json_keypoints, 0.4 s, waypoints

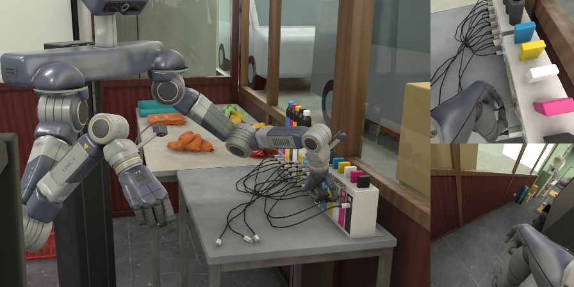R 448 -269 234, 11 23 -97, 91 -42 0, 36, tips 15 12 111, 15 82 113, 7 44 74, -10 40 66, -21 39 60. L 591 375 92, 56 4 -82, 74 -47 48, 0, tips 16 -37 106, 19 -55 107, 7 -44 68, -10 -42 61, -22 -40 54. Base. Camera 1070 -1015 692, -53 80 -28, 83 55 0
{"right": {"points": [434.5, -297.1, 349.5, 422.4, -257.1, 233.6, 473.0, -280.8, 233.6], "thumb": [15.1, 11.7, 111.5], "index": [14.7, 81.7, 112.9], "middle": [6.5, 43.5, 74.3], "ring": [-9.7, 40.0, 66.4], "little": [-20.9, 39.4, 59.8]}, "left": {"points": [523.6, 370.3, 191.0, 598.8, 370.6, 96.9, 584.0, 380.1, 87.3], "thumb": [15.7, -37.1, 106.5], "index": [18.8, -55.3, 107.2], "middle": [6.7, -43.8, 68.3], "ring": [-10.1, -41.6, 60.7], "little": [-21.9, -40.0, 54.0]}, "base": [0.0, 0.0, 0.000]}

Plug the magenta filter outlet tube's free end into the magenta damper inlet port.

{"right": {"points": [433.7, -297.3, 349.8, 421.6, -257.2, 233.9, 472.3, -281.0, 233.9], "thumb": [15.1, 12.0, 111.5], "index": [14.6, 81.9, 113.0], "middle": [6.4, 43.4, 73.7], "little": [-21.2, 39.4, 59.5]}, "left": {"points": [522.3, 371.1, 192.9, 601.2, 369.3, 101.3, 579.0, 383.6, 86.8], "thumb": [18.4, -29.1, 106.0], "index": [17.3, -63.1, 107.5], "middle": [5.9, -43.1, 74.2], "ring": [-10.0, -41.4, 63.9], "little": [-21.1, -38.9, 59.1]}, "base": [-0.5, -0.3, 0.000]}
